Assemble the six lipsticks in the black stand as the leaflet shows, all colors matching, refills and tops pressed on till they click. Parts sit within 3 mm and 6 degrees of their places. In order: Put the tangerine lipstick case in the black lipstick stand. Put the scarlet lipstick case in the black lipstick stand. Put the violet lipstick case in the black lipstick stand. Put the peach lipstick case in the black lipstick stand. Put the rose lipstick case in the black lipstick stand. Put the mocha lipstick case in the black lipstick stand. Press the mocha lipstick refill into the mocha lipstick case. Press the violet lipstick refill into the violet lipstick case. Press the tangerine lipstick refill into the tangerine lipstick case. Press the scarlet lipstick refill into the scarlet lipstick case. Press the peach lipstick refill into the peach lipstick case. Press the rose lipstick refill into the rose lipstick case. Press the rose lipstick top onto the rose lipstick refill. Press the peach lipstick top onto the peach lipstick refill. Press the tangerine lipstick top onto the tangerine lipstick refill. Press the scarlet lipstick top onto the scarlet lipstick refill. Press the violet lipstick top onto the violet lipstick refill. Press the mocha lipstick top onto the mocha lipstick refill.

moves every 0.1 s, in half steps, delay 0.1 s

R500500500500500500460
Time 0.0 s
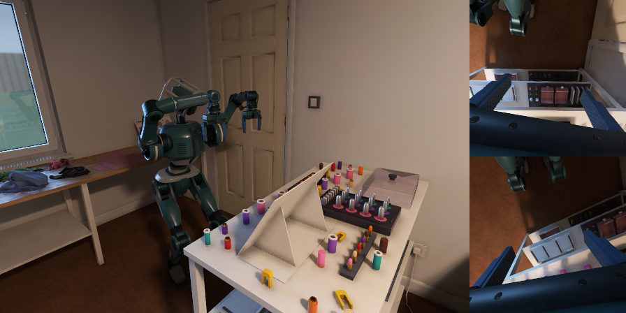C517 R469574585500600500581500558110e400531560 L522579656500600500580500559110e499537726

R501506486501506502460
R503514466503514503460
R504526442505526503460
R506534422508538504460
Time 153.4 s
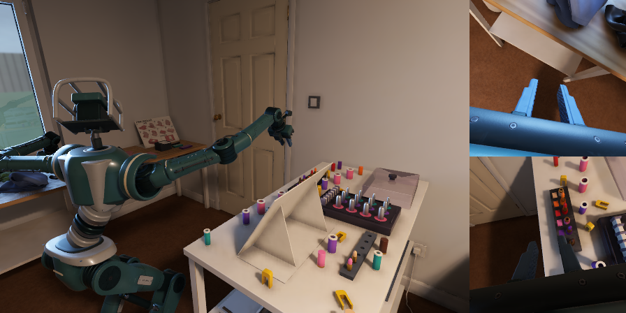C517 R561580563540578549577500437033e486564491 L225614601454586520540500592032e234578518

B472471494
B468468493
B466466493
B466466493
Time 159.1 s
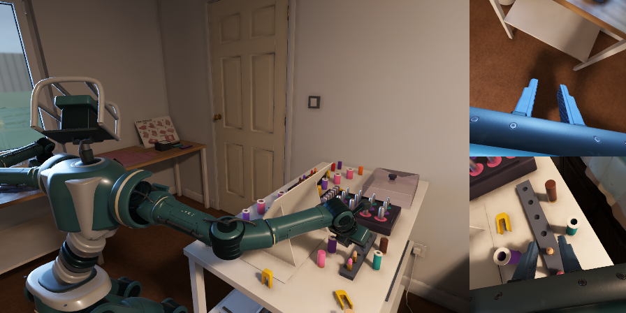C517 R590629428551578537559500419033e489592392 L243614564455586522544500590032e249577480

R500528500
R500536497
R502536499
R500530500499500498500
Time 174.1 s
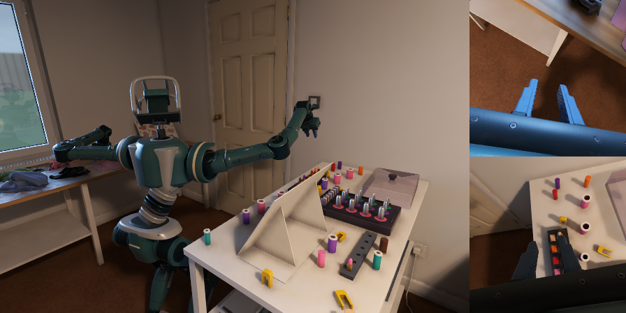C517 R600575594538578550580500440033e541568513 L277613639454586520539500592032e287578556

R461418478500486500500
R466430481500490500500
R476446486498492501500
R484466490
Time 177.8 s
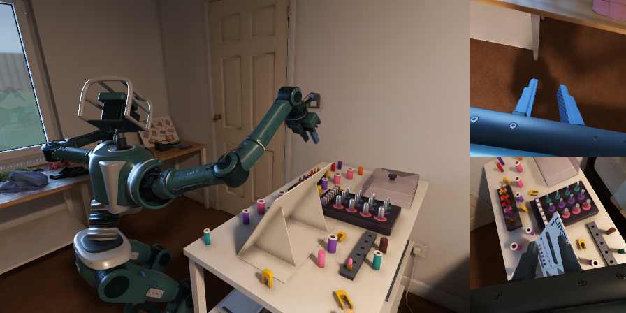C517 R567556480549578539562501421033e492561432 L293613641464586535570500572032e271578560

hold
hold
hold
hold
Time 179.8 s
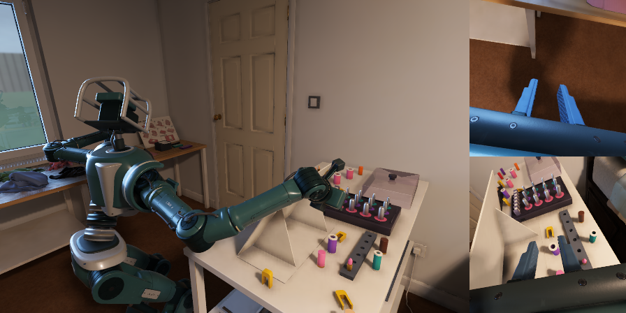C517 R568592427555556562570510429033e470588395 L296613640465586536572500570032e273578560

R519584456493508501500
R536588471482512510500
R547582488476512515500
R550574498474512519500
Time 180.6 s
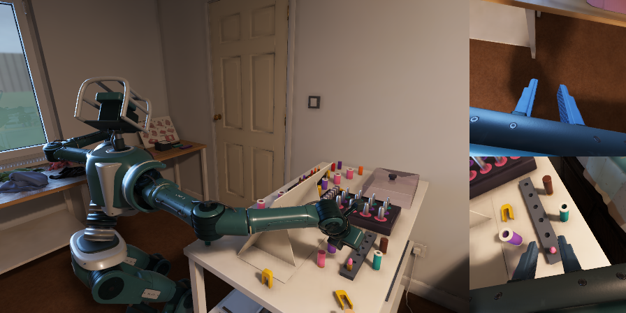C517 R582624419552576539559501420033e478585402 L296613640465586536572500570032e273578560

R504526499
R501508502
hold
hold
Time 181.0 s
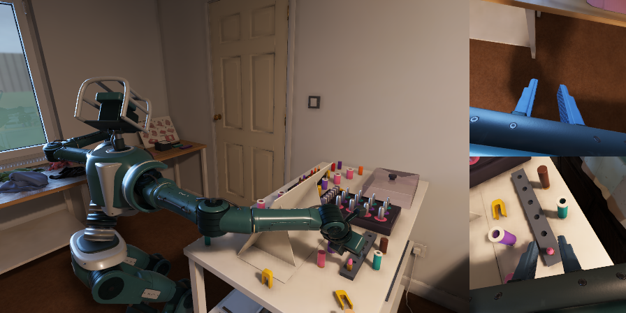C517 R583629419551578537559500419033e480584404 L296614640465586536572500570032e273578560

hold
hold
hold
R500500503
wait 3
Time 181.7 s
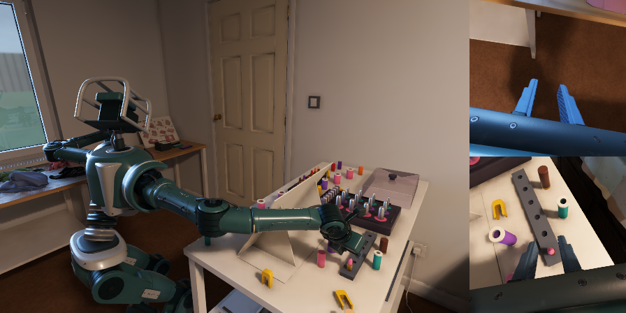C517 R582629420551578537558500419033e480584404 L296613640465586536572500570032e273578560

R499512498
R499526498
R499536498
R500538500
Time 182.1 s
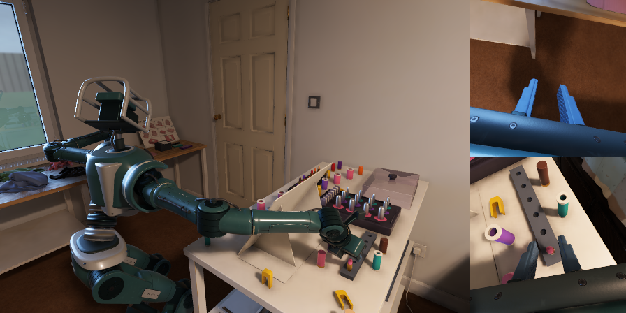C517 R582632419551578537558500419033e480584404 L296613640465586536572500570032e273578560

R500534500
R500530500
R500520500
R500512500
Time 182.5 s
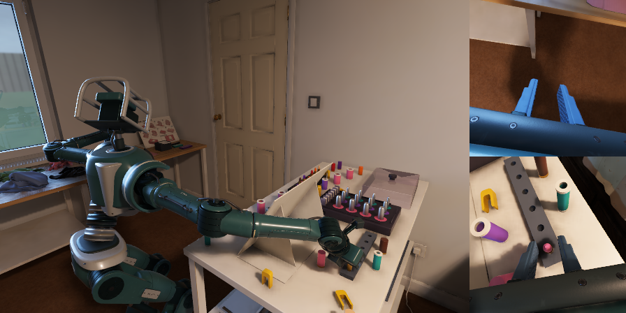C517 R582639419551578537559500419033e481585405 L296613640465586536572500570032e273578560

R500506500
hold
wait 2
R500500500500500500474
hold
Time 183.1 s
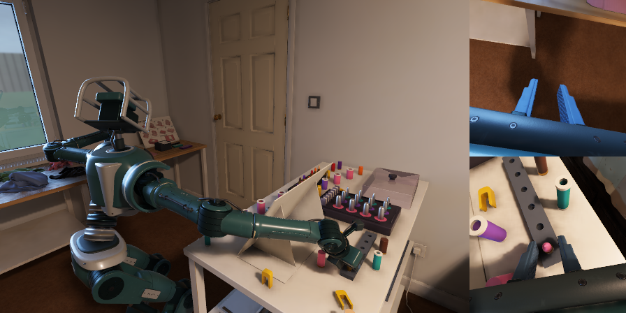C517 R582640419551578537558500419033e481585405 L296613640465586536572500570032e273578560

hold
hold
hold
hold
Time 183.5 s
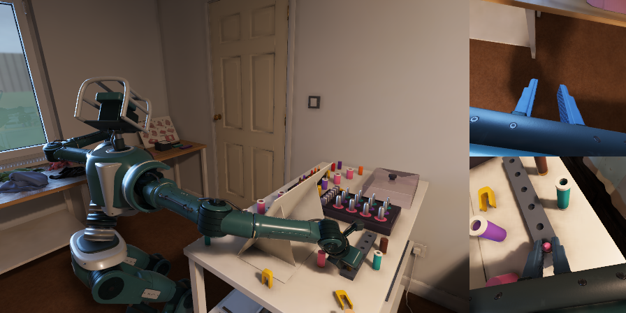C517 R582640419551578537558500419014e481585405 L296613640465586536572500570032e273578560

R500486500
R500460500
R497430500503498497500
R494406499505498496500
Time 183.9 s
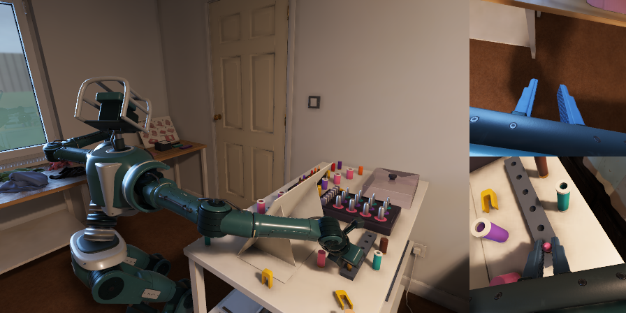C517 R582636419551578537558500419014e480585404 L296613640465586536572500570032e273578560

R494392499506498495500
R494384499509498492500
R493384498511498488500
R489386496513496484500
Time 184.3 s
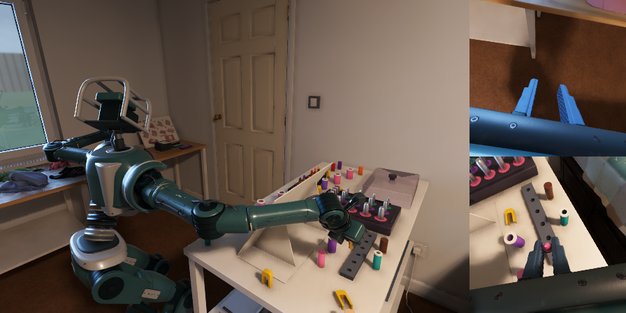C517 R581615419554574541560501420014e478584402 L296614640465586536572500570032e273578560

R486384499514494479500
R485384504513494471500
R487384516512492470500
R486386527510490468500
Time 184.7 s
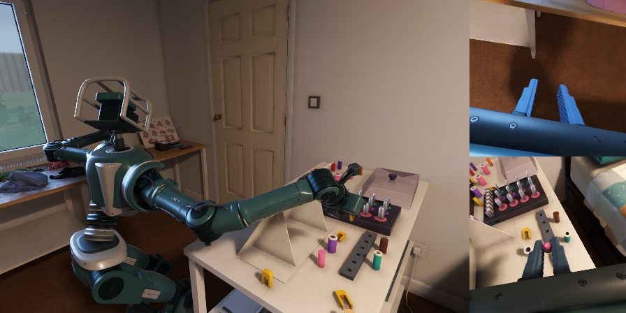C517 R579591419562561549562499422014e475584400 L296613640465586536572500570032e273578560

R484388541509488470500
R483394552508486472500
R482398564510484474500
R480406570511482473500
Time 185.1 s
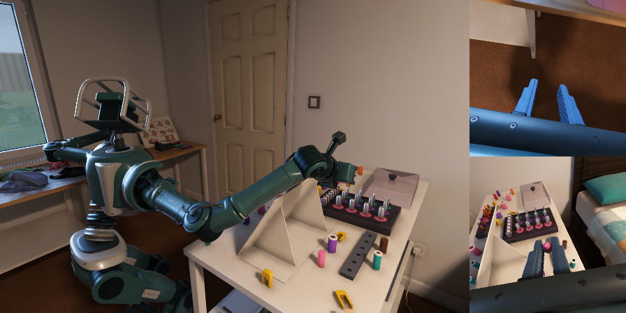C517 R576567427569543558568490427014e475583399 L296613640465586536572500570032e273578560

R475412574515480475500
R472416580521476475500
R472430567528478477500
R474448541536480481500
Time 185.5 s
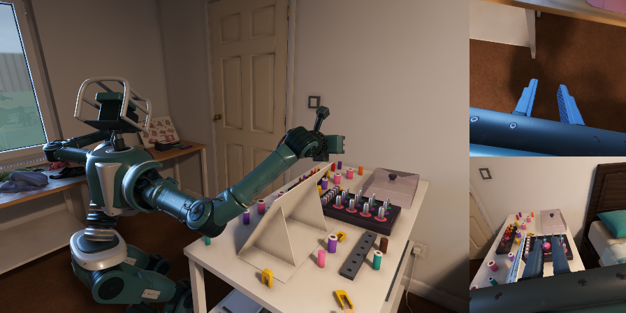C517 R571548443566523571575484436014e476582401 L296613640465586536572500570032e273578560

R479470496540486486500e482530484 Le498500501
R486492452544496490500e474546477 Le498500501
R490508418542504494500
R492520401536508497500
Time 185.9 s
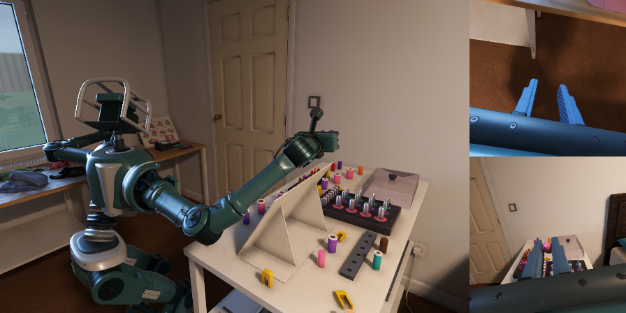C517 R567541444560494580579492439014e473587398 L296614640465586536572500570032e273578560

R490528392530514499500
R486526388526516500500
R480524387520518499500
R477524390517518499500
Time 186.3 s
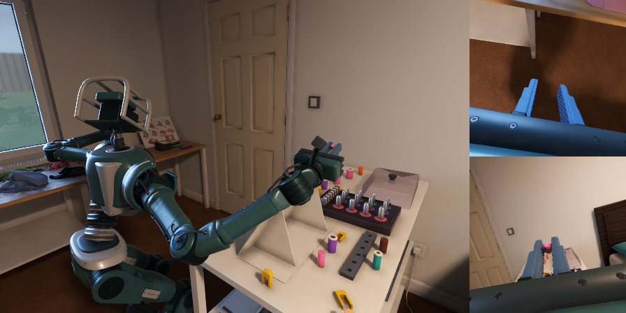C517 R564546422567476570573506432014e465598393 L296613640465586536572500570032e273578560

R474524389516520500500
R468524392516520500500e465540492
R462520394513520500500
R457518393512522498500
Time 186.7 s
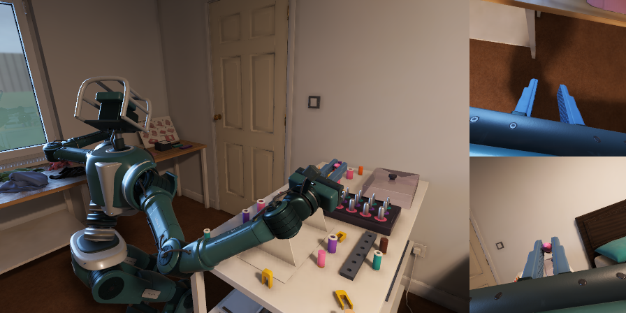C517 R558551399576468557563514424014e457606391 L296614640465586536572500570032e273578560

R452514394509522498500
R449514397507522499500
R443510399507522499500
R437506404506522498500e463518496
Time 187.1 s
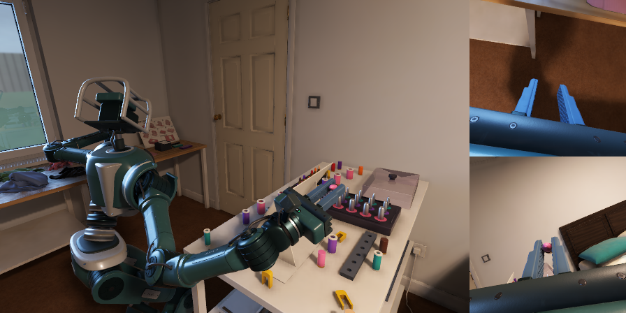C517 R548554376583464542551519416014e448611389 L296613640465586536572500570032e273578560

R433502405505522496500
R429498410505522496500
R429494416503522497500
R428490424500520497500
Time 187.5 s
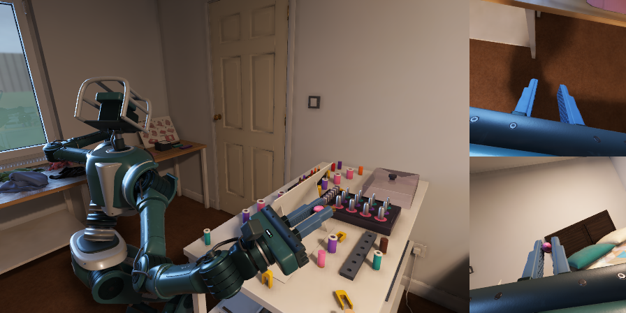C517 R534555356588461527537522410014e440614387 L296613640465586536572500570032e273578560

R438490437500518497500
R452492454500514497500
R470494473500508497500
R486498489
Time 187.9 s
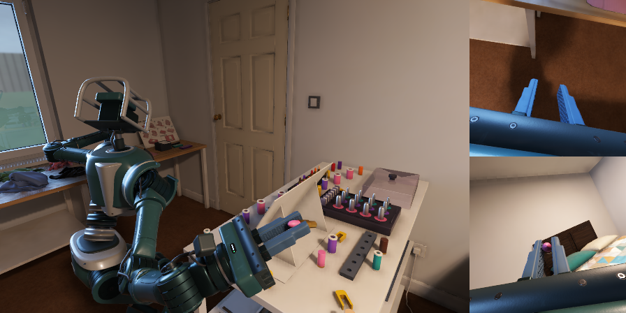C517 R521553343590459515525521406014e433613386 L296613640465586536572500570032e273578560

hold
hold
hold
B504501500
B515504499
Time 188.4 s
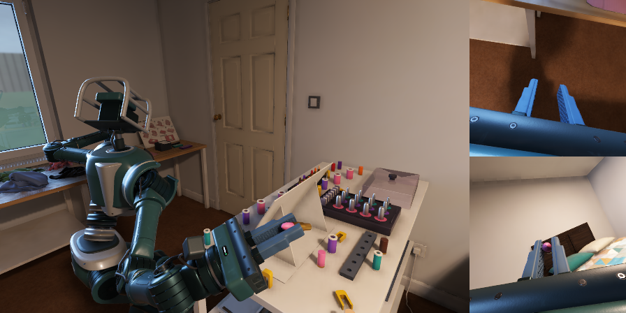C517 R519553342590459514524521405014e432613386 L296613640465586536572500570032e273578560

B529507497
R504498505 B543510495
B553512494
B558514494
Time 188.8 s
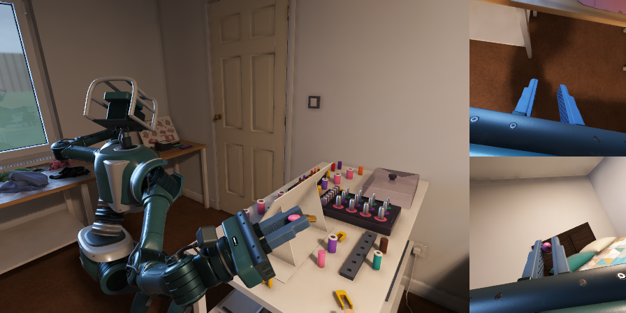C517 R524552349590459513524521405014e438613394 L304613649465586537572499569032e280578569

B557514494
B551512495
B540509496
B526506497
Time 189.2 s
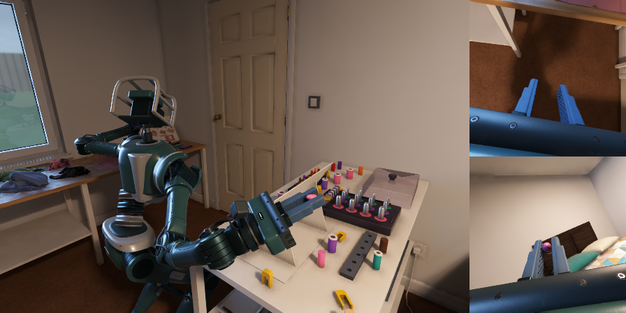C517 R536552367590459512522521405014e450613413 L321614671466586537573500568032e296578591

B511503498
hold
hold
hold
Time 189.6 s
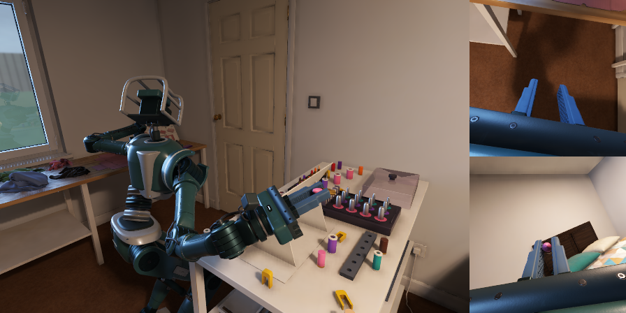C517 R540552371590459511521521405014e454613418 L326614677466586537574500568032e301578597

hold
hold
hold
R509490521495496497500
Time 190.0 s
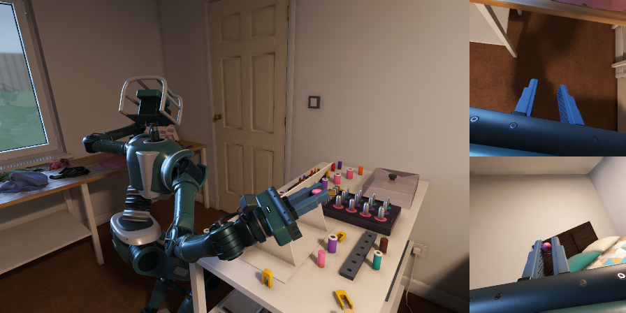C517 R539552371590459511521521405014e454613418 L326613676466586537574500568032e300578597

R521482545491490495500
R534476573484484493500
R541474591481480492500
R545472603479476494500
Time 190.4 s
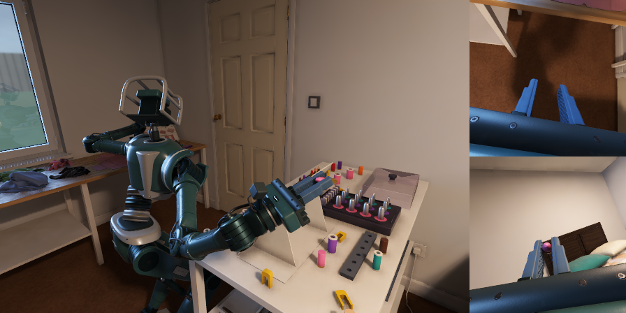C517 R545549382587457522530512405014e457614419 L326613676466586537574500568032e301578597

R546472604478476495500
R546472604479476496500
R545472605479476499500
R543470607477476506500e540462498
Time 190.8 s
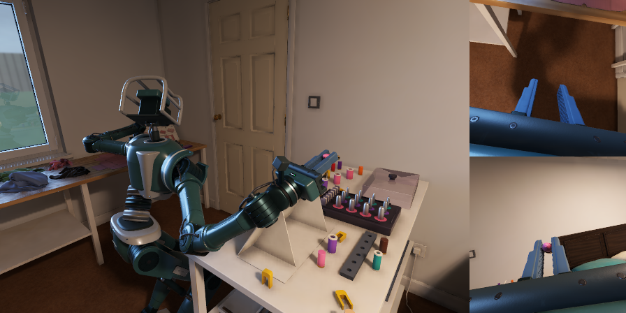C517 R555543404580459543546497411014e464611419 L326613676466586537574500568032e301578597

R542468605475478510500e540454498
R542468602475480517500e540442498
R541468601475482523500e542434501
R539468602472484528500e554426510
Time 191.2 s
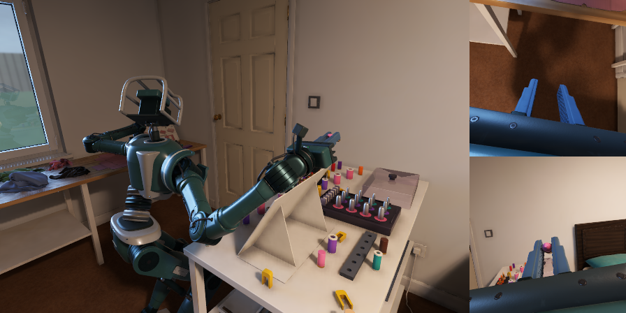C517 R564536426575476562560487421014e473601419 L326613676466586537574500568032e301578597

R537472602468486534500
R537476602466488538500
R539486602466488541500
R542500602468490539500
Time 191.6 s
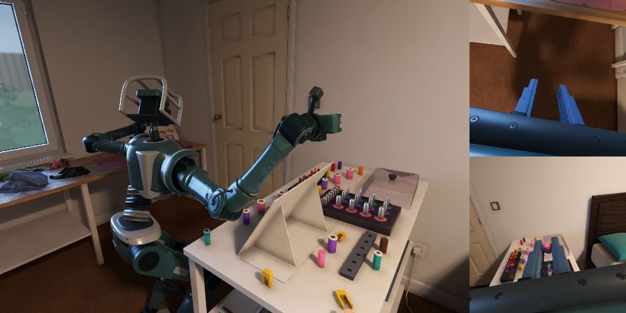C517 R571530447570510571571487431014e487585423 L326614676466586537574500568032e301578597

R543510604469490538500
R541518601473490533500
R541528598476490527500
R543542591481490524500
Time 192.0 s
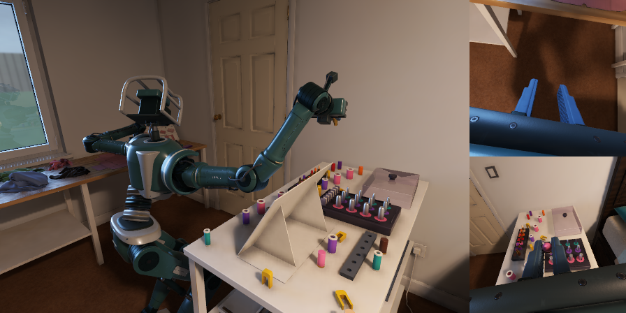C517 R580533468557542571579494440014e508573443 L326614676466586537574500568032e301578597

R543548591485490520500
R543554591487492516500
R541556588490492513500
R538558588492494512500
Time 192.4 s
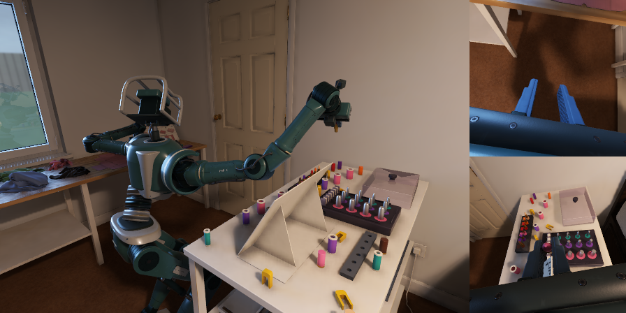C517 R590543487546557569584499446014e515568454 L326614676466586537574500568032e301578597

R535562587492494509500
R532564587492494509500
R531564586494496508500
R528564588495498507500
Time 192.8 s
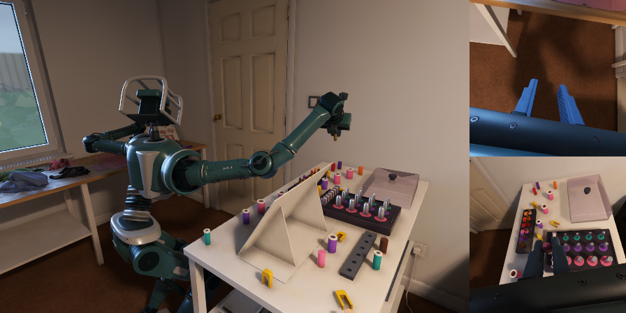C517 R597556506538564567586502450014e519570464 L326613676466586537574500568032e301578597

R524564589495498507500
R519564590495498507500
R513564592495500504500
R508564592495502504500
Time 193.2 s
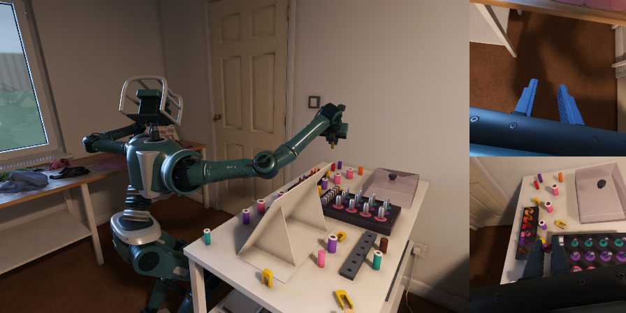C517 R602570525534568565587504451014e523573473 L326614676466586537574500568032e301578597

R502562591494504502500
R496562593493506504500
R492562594493506504500
R488560593494506502500
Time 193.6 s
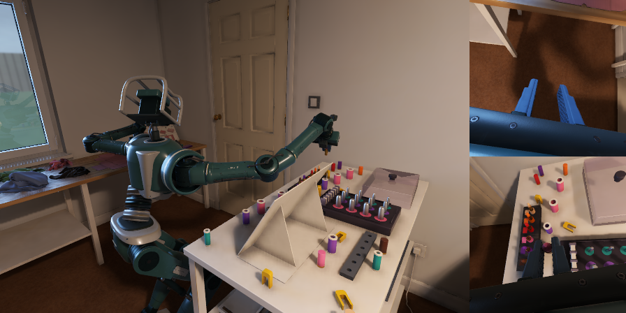C517 R602583544534572561585504447014e525579481 L326613676466586537574500568032e301578597

R485562589494508502500
R481566588494508502500
R479568585493508501500
R476574579493508501500
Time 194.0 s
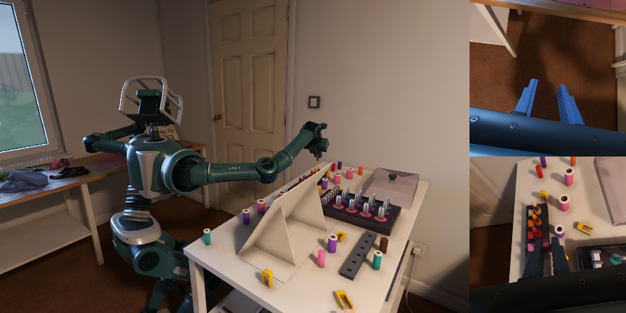C517 R599597563536575555582503443014e525584490 L326614676466586537574500568032e301578597

R477580570493508501500
R480586555496508501500
R486586540497506500500
R492572519
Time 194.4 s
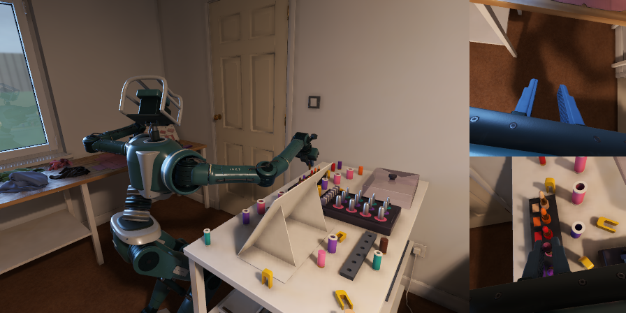C517 R595614577539578550578500438014e525591497 L326614676466586537574500568032e301578597

R496554508500502500500
R498530501
hold
hold
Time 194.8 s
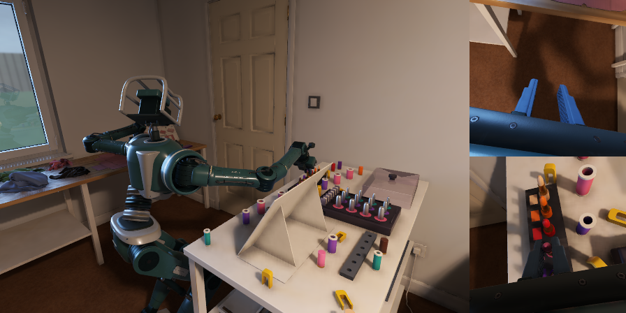C517 R594624579540578549578500437014e524596497 L326613676466586537574500568032e301578597

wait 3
R500500497
R499500496
R500500497
hold
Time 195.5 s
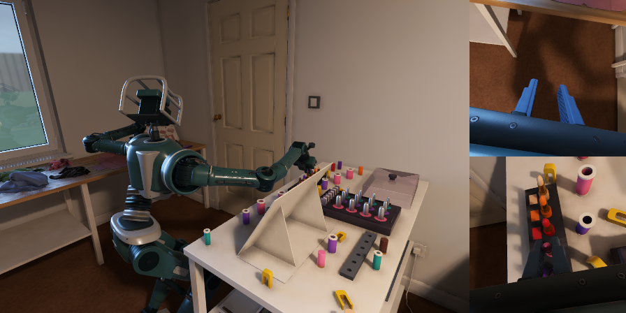C517 R594623578540578549578500437014e524596497 L326613676466586537574500568032e301578597

hold
hold
R500502503
R500506503
R500510503
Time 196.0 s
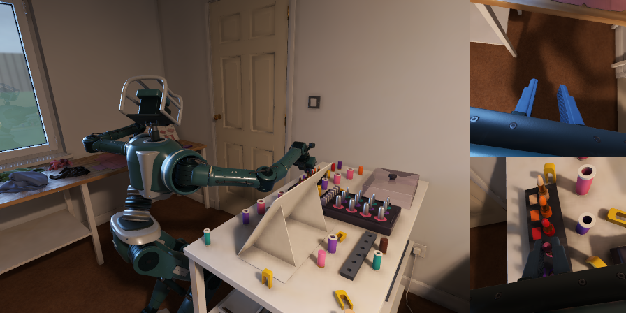C517 R594624579540578549578500437014e524596497 L326613676466586537574500568032e301578597

R501510502
R501510502
R500510500
R500510500
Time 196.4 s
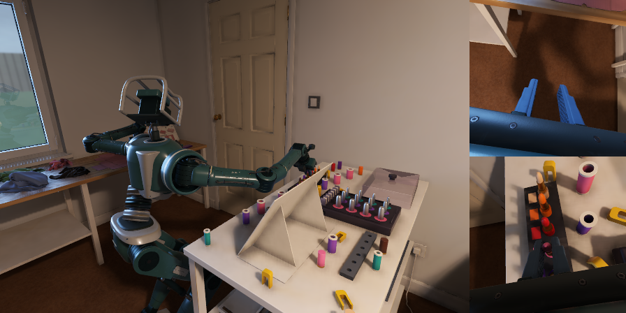C517 R595626579540578549578500437014e524597497 L326614676466586537574500568032e301578597

R500510500
R500512500
R500512500
R500510500
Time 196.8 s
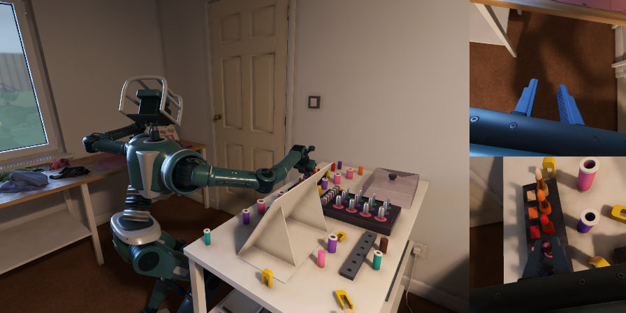C517 R595628579540578549578500437014e524598497 L326614676466586537574500568032e301578597

R500510500
R500510500
R500510500
R500516500
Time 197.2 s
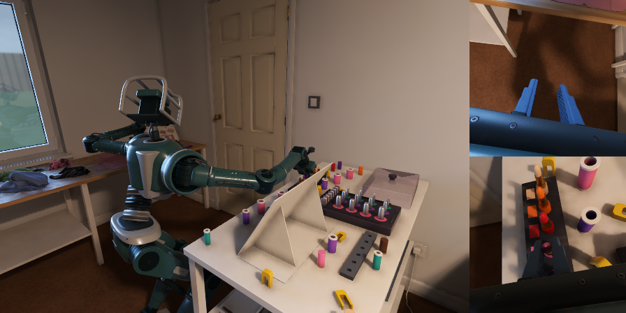C517 R595629579540577549578500437014e524599497 L326613676466586537574500568032e301578597

R500520500
R500524500
R500528500
hold
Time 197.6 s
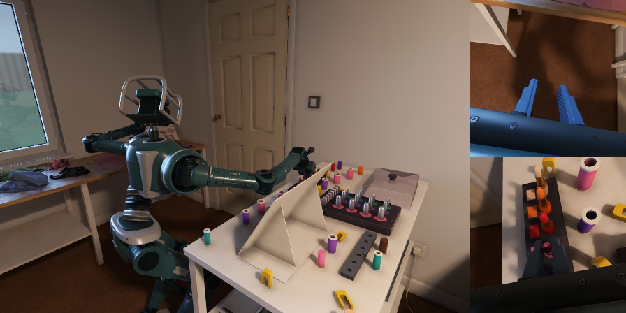C517 R595630579541577550578500437014e524599497 L326614676466586537574500568032e301578597

R500502500498500501500
hold
hold
hold
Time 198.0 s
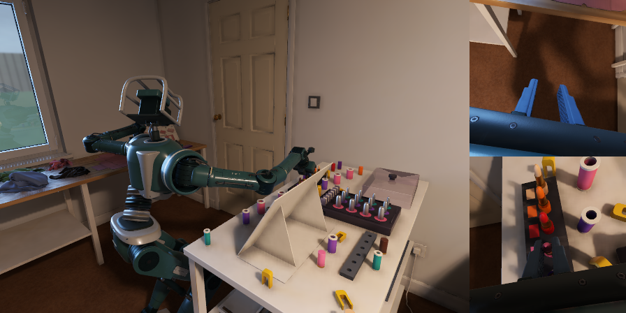C517 R595630579540577549578500437014e524599496 L326614676466586537574500568032e301578597

hold
hold
R500502500500500503519
R499502498
hold
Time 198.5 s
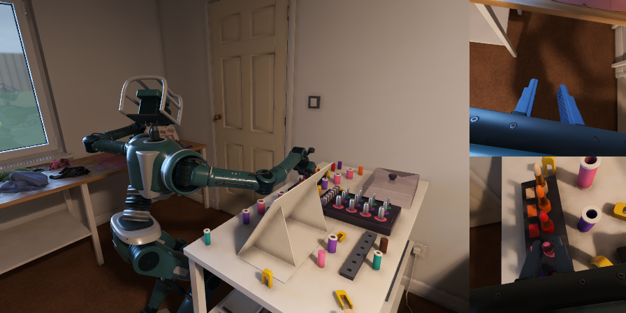C517 R594630579540578549578500437023e524599497 L326613676466586537574500568032e301578597

hold
R500488500
R501464502
R502434496
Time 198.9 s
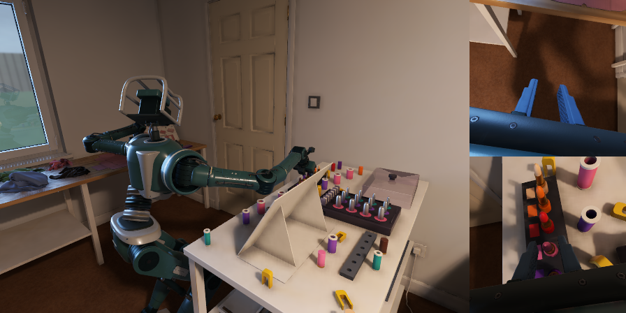C517 R594629579539578549578500437033e524599497 L326613676466586537574500568032e301578597

R503410487
R508402468497500500500
R511408444496500501500
R513418425497502503500
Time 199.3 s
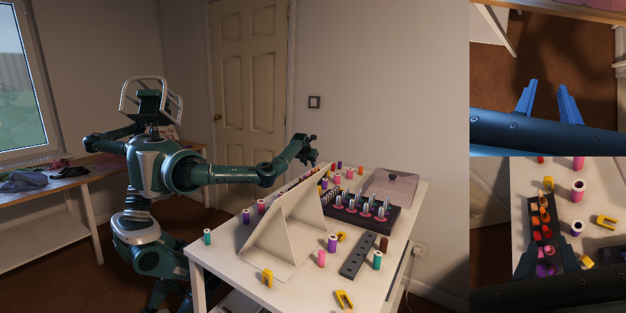C517 R595610574540578548578500437033e525591496 L326614676466586537574500568032e301578597

R516428415497502503500
R518436408497502503500
R517444404497502503500
R517446401497504503500
